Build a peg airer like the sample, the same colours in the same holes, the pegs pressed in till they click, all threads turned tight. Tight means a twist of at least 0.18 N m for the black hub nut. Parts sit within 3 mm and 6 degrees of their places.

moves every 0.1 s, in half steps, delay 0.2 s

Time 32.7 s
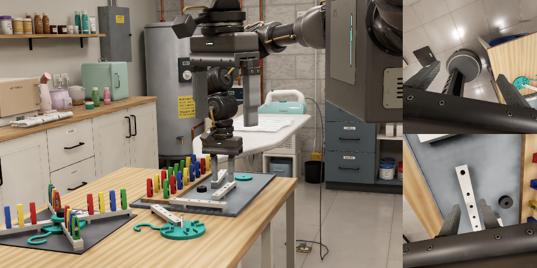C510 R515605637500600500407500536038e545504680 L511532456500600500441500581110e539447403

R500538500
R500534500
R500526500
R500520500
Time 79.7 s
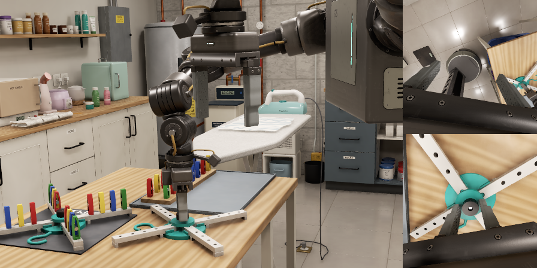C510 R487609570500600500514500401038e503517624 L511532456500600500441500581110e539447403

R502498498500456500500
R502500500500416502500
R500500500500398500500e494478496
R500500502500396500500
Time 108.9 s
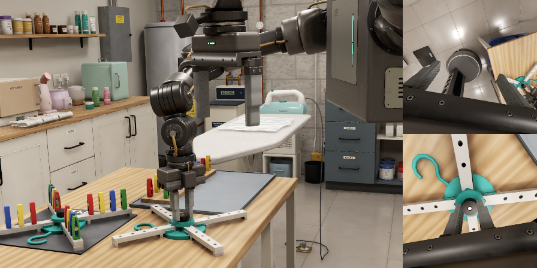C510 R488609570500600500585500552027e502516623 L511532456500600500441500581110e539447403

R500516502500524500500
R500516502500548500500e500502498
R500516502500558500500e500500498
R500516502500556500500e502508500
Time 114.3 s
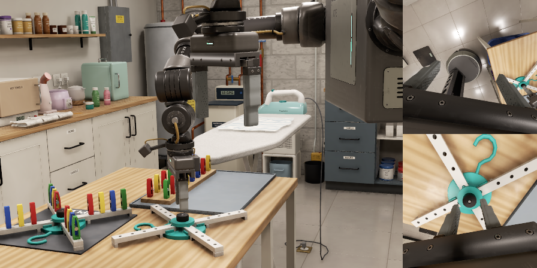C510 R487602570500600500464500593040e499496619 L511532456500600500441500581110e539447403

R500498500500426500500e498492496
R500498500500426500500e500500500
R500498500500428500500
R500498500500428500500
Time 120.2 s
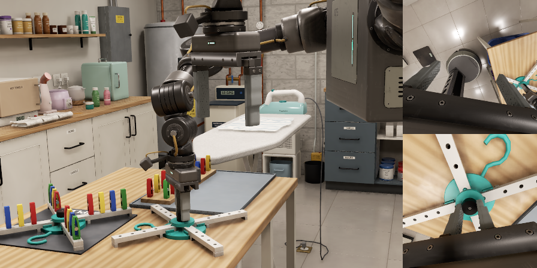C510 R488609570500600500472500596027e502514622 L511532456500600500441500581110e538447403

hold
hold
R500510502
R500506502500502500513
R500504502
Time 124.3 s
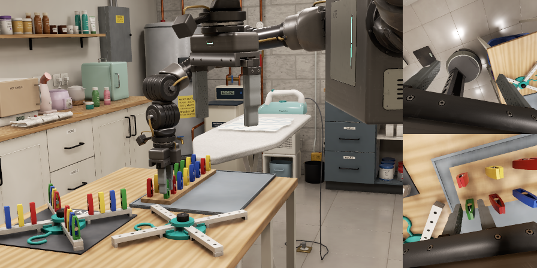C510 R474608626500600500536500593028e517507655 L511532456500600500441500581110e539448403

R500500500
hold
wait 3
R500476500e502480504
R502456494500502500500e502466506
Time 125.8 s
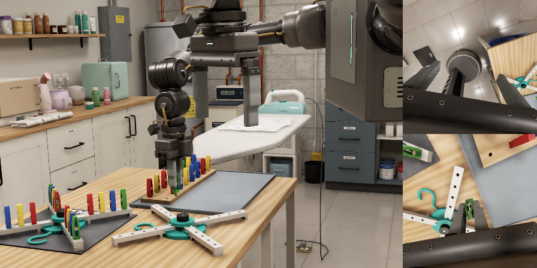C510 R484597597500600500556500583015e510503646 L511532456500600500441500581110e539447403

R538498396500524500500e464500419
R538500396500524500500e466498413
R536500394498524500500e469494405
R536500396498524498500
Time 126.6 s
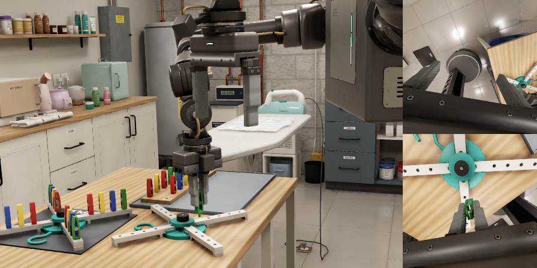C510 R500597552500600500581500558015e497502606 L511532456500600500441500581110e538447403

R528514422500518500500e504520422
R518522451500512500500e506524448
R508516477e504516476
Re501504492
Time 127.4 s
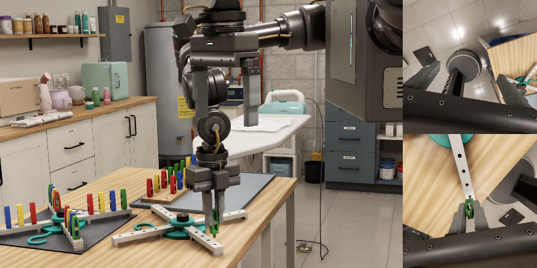C510 R506600534500600500588500547015e498506588 L511532456500600500441500581110e539447403

R502512498
R502526498
R502530498
R500528500498502502500
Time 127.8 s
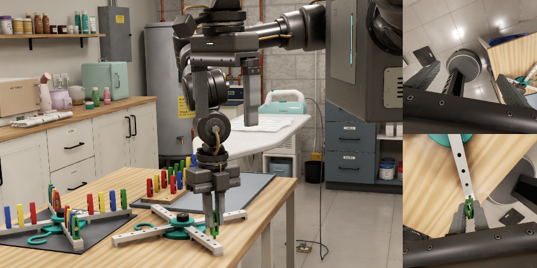C510 R507603534500600500588500547015e498508588 L511532456500600500441500581110e539447403

R500528500
R500528502500500500500
R500524502
hold
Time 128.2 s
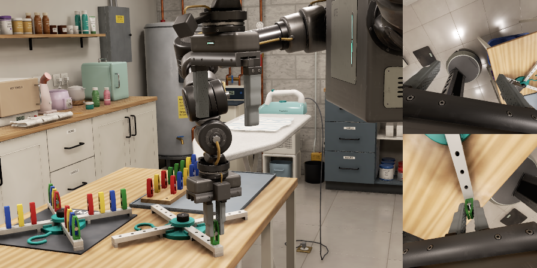C510 R507607534499600500589501546015e499511588 L511532456500600500441500581110e538447403

hold
hold
R500510502
R500502502500500500513
R500500500
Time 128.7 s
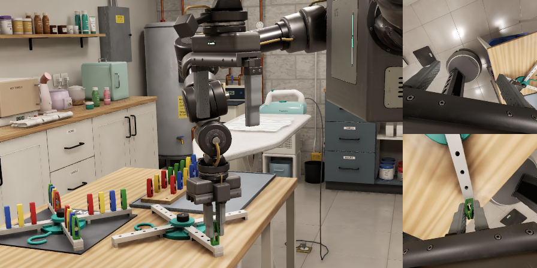C510 R507607534499600500589501546015e499511588 L511532456500600500441500581110e538447403

hold
hold
R502494502
R502472502
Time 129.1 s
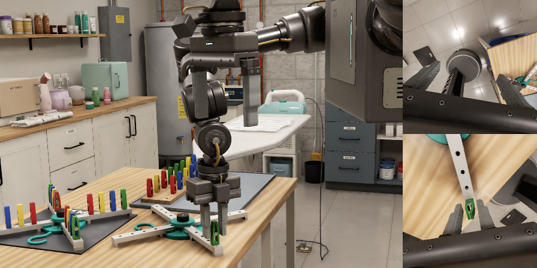C510 R507607534500600500589501546028e499511588 L511532456500600500441500581110e539447403

R500446504
R495428520500496500500e491430517
R491426539500492500503e490412531
R487448571500486498500e493430566
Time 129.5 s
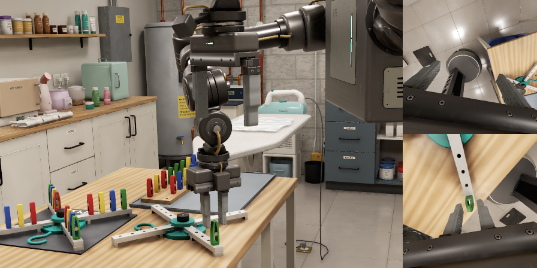C510 R506597535499600500588501547028e497503590 L511532456500600500441500581110e538447403

R483474597500482498500
R478490607500480500500
R476498609500480500500
R476500607500482500500
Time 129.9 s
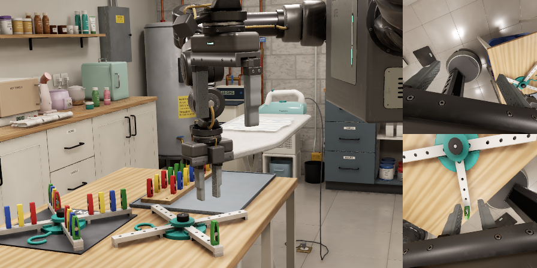C510 R503590551500600500583501556031e497493602 L511532456500600500441500581110e539447403

R478502607500482500500
R480500607500480500500e531486599
R478500609502480500500
R476500609502480500500
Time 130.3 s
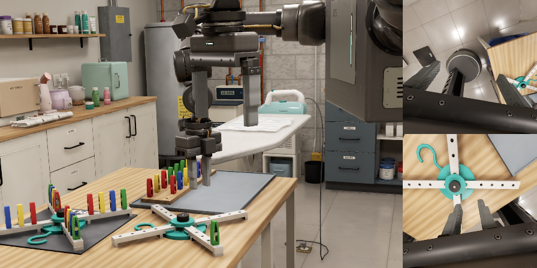C510 R498590576500600499573501569031e502491630 L511532456500600500441500581110e539448403

R478500607500480500500
R478500607500482500500
R478502607500482500500e547492572
R478502607502480500500e545490563
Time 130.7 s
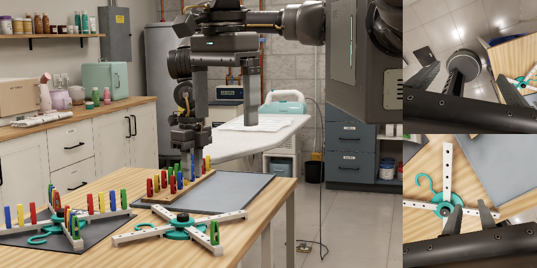C510 R493590600500600499562501578031e511489649 L511532456500600500441500581110e539448403

R478502609502480500500
R476504607500480500500e550512560
R476506607500480500500
R478512607502480500500
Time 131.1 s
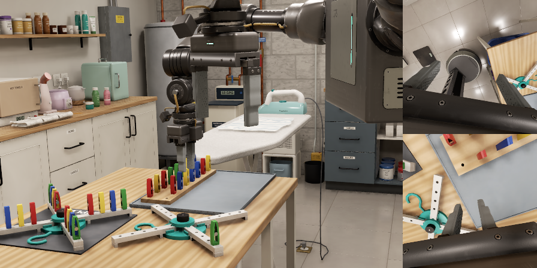C510 R488590622500600499550501586031e522489662 L511532456500600500441500581110e539447403

R480516603502482500500
R484522585500486500500
R487524563500490502500
R493518536
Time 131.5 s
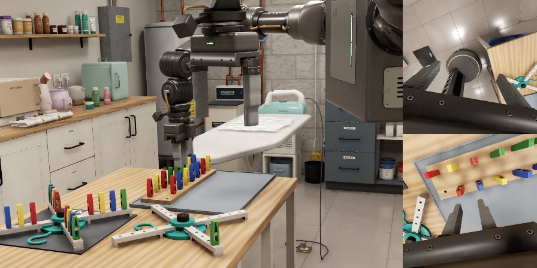C510 R484593642501600500540500592031e527491668 L511532456500600500441500581110e539447403

R497506510
hold
hold
hold
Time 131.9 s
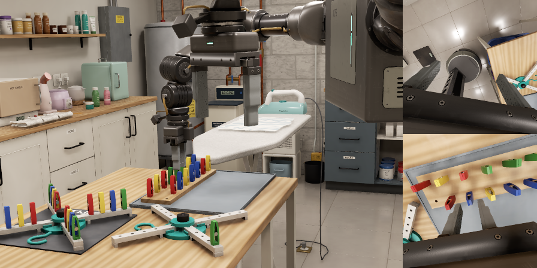C510 R483596648500600500537500593031e529493670 L511532456500600500441500581110e539447403

R500512500
R500524500
R502530500
R500530498500498500500
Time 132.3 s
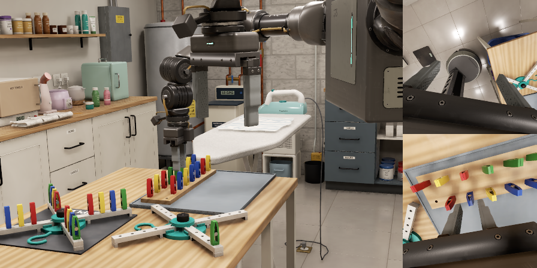C510 R483599648500600500537500593031e529494669 L511532456500600500441500581110e539447403

R500530498
R500528500
R500526500
R500520500e502522500
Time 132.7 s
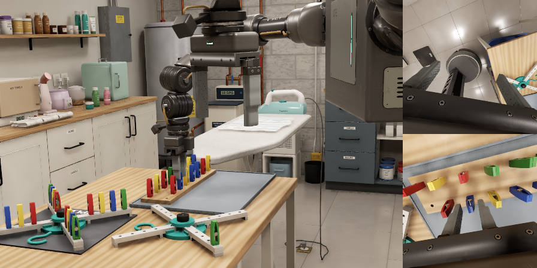C510 R483604648500600500536500593031e528497668 L511532456500600500441500581110e539447403

hold
hold
R500500500
R500500500500500500469
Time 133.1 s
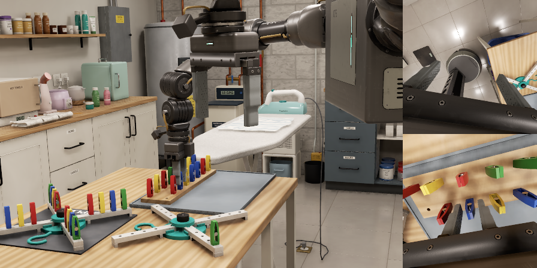C510 R483608648500600500536500593031e528501668 L511532456500600500441500581110e539447403

hold
hold
hold
hold
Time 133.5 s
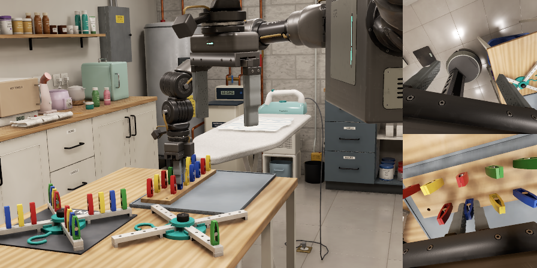C510 R482608648500600500536500593015e527501668 L511532456500600500441500581110e539447403

hold
R500478500
R502452496
R503428486500504500500
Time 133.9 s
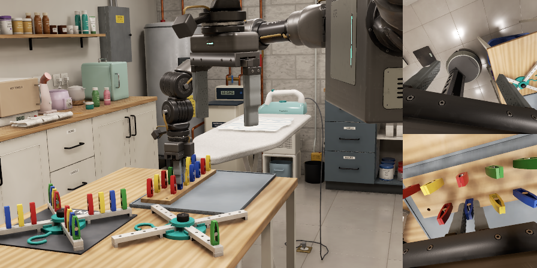C510 R482606648500600500536500593015e528500668 L511532456500600500441500581110e539447403

R506418468500508500500
R512426441500512498500
R516444415500518498500
R517468399500520498500e468480472
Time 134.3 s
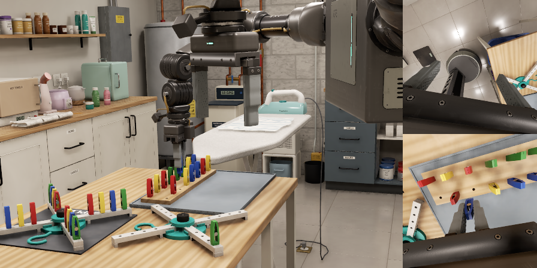C510 R484591641499600500541500591015e530492670 L511532456500600500441500581110e539447403

R518484391500520500500
R522494391500520498500
R522500391498522498500
R520500391498520500500
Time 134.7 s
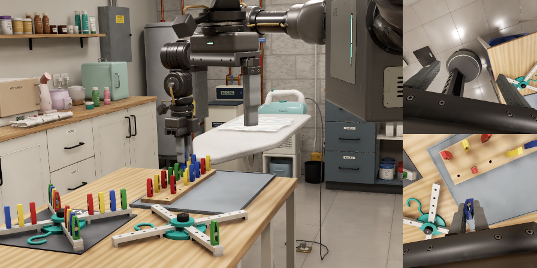C510 R488586619500600501554500584015e521490662 L511532456500600500441500581110e538447403

R520500391500520500500e449506434
R522500391500520500500e448500422
R522500391500520500500
R520500391498522500500
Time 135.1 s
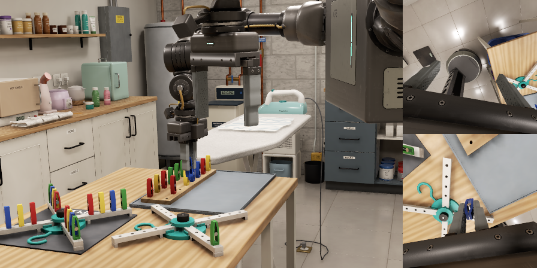C510 R492586599500600500565500576015e513491652 L511532456500600500441500581110e539447403

R520504391498522500500e457498403
R520506393500520500500e460492395
R520506393500520500500e466496395
R522512393500520500500
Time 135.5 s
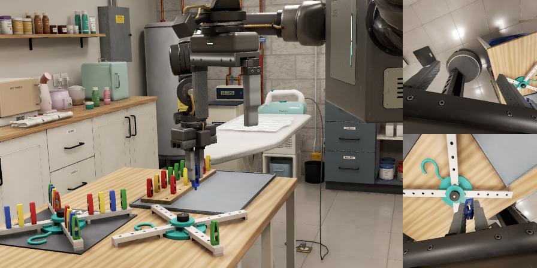C510 R497587573500600500577500564015e501491627 L511532456500600500441500581110e539447403

R520516393500520500500
R520526397500520500500
R519536405498520500500
R513550435498514500500
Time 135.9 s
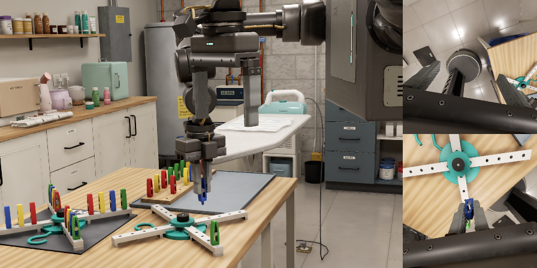C510 R501590553500600501585500553015e497494610 L511532456500600500441500581110e538447403

R506554466
R503536488
R500514498
hold
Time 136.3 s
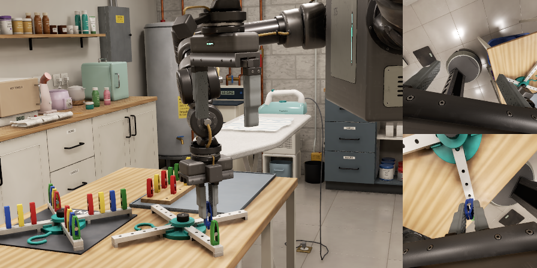C510 R503600540500600500589500546015e497505595 L511532456500600500441500581110e538447403

hold
R500512500
R498524500
R498530500e503518492
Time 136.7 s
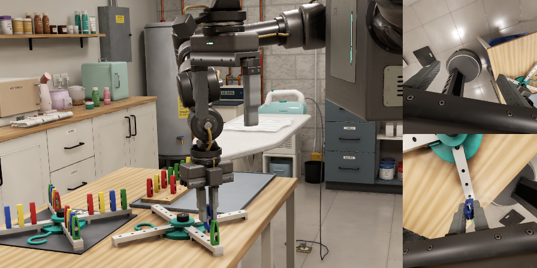C510 R503601540500600500589500546015e497505595 L511532456500600500441500581110e538447403

R500528500e501512490
R500528500e502518496
R500526502e504522500
R500522502e502514496
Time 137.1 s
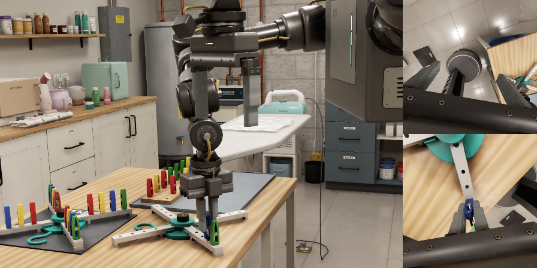C510 R503606540500600500589500546015e498508593 L511532456500600500441500581110e539447403

Re502512500
R498518502500500500500
hold
hold
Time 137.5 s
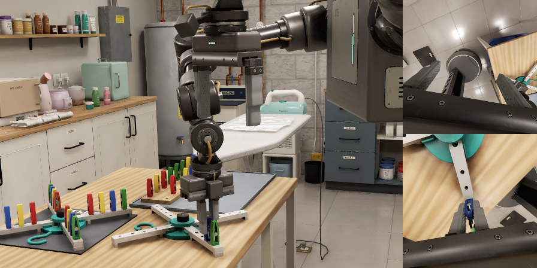C510 R503607540500600500589500546015e498509593 L511532456500600500441500581110e538447403

R498508502
R498502502500500500513
R498500502
hold
R502498500
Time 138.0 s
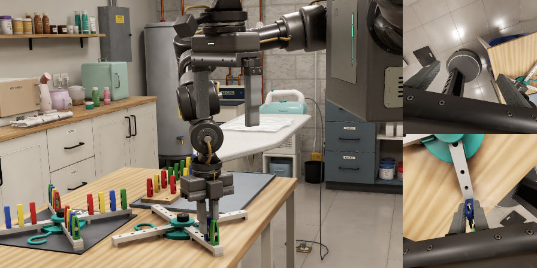C510 R503608540500600500589500547026e498509594 L511532456500600500441500581110e539447403

R502494500
R502472500
R498448504
R490432523500496500500
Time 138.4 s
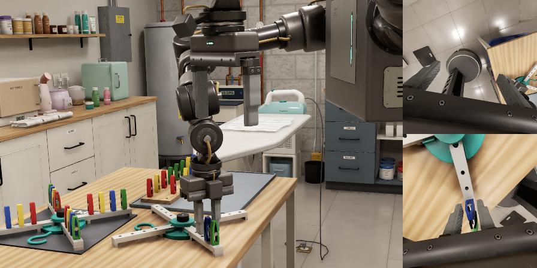C510 R503607540500600500589500547028e498508594 L511532456500600500441500581110e539447403

R482430549500490500503
R474446576500484500500e499444574
R467468596500480498500
R462486606500480498500
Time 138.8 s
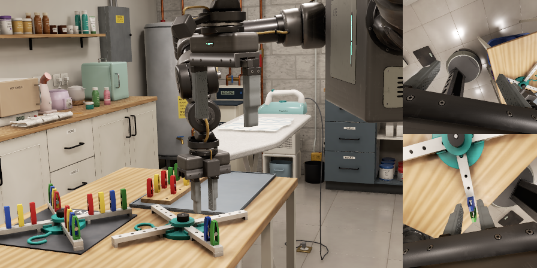C510 R500593547499600500586501551031e497497605 L511532456500600500441500581110e539447403

R462496606500480500500
R462500604500478500500
R462498604502478500500
R462498606502478500500e528482578
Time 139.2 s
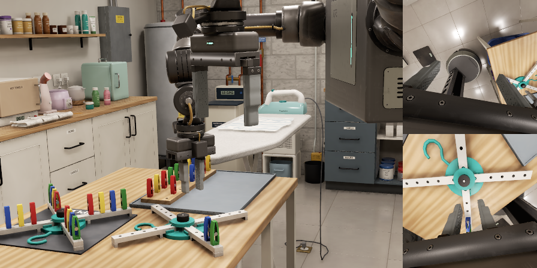C510 R492590569500600500577500563031e500493625 L511532456500600500441500581110e539447403

R462500606500478500500e531482572
R462502604500478500500
R462502606500478500500
R462502606500478502500
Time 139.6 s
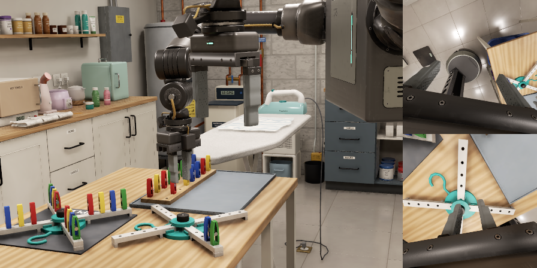C510 R484590591500600500566500575031e507490641 L511532456500600500441500581110e538447403

R462502604500478502500
R462504606502478500500
R464506604502478500500
R462508604500478500500
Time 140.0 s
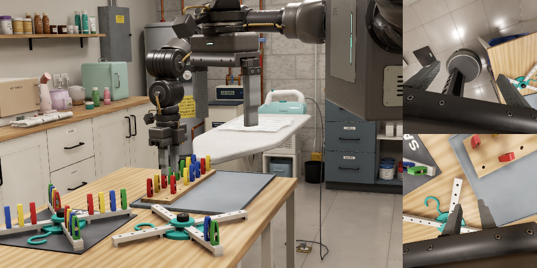C510 R476591614500600499553500585031e513489652 L511532456500600500441500581110e538447403

R463514600500480500500
R470522584500484502500e511526513
R477528563502488502500e502524506
R490518533e500514500
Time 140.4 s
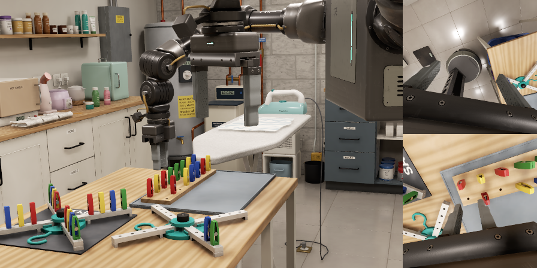C510 R468593636501600500540500592031e517492656 L511532456500600500441500581110e538447403

R495504510
R500500500
R500500498500500500500
hold
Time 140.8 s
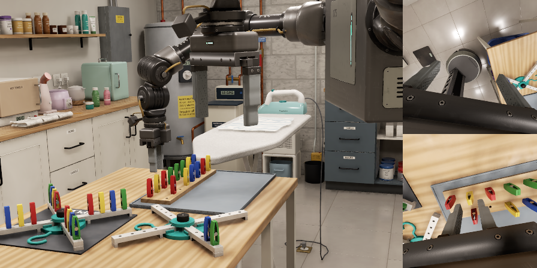C510 R466596642500600500536500593031e516494656 L511532456500600500441500581110e539447403

hold
R500512500
R500524500
R500530500
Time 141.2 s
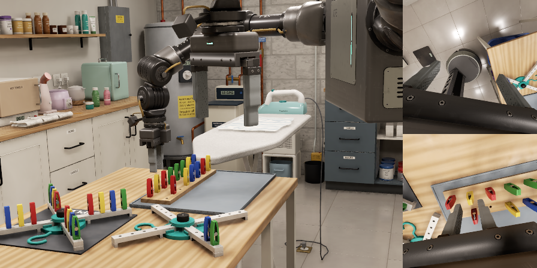C510 R466597642500600500536500593031e516494656 L511532456500600500441500581110e539447403

R500530500
R500530500
R500530500
R500526500
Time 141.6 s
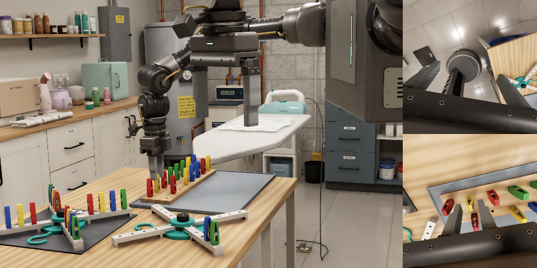C510 R466604642500600500536500593031e515499655 L511532456500600500441500581110e539447403

R500520500
hold
hold
R500500500
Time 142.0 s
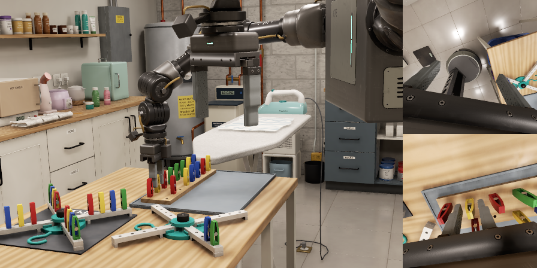C510 R466608642500600500536500593031e515502654 L511532456500600500441500581110e539447403

R502500500500500500469
hold
hold
hold
hold
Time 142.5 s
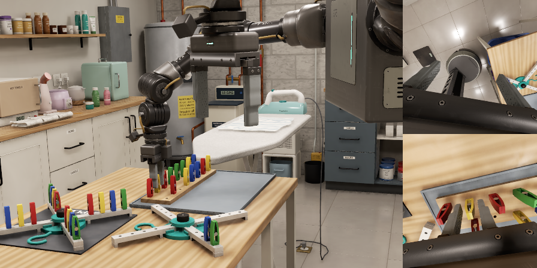C510 R466608642500600500536500593018e515502654 L511532456500600500441500581110e539447403

hold
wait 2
R500476500
R500452498
R505430482500504500500
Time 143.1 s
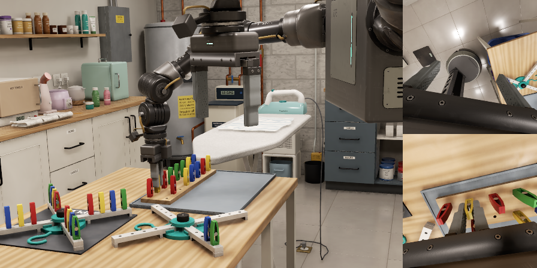C510 R466607642500600500536500593015e515501654 L511532456500600500441500581110e539447403

R513422463500508500500
R523432435500514500500
R532454412500520498500e495472492
R536474398500522498500e485482481
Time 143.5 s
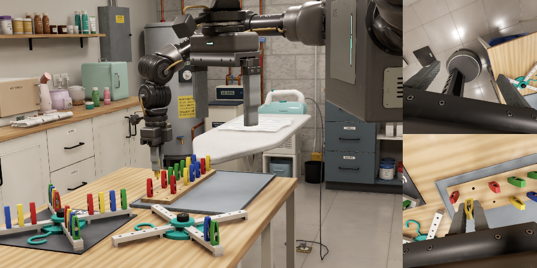C510 R468593637499600500540500592015e517493657 L511532456500600500441500581110e539447403

R536490396498522498500e480496472
R536496396498524500500e476502466
R538500394500524500500
R538500394500522500500
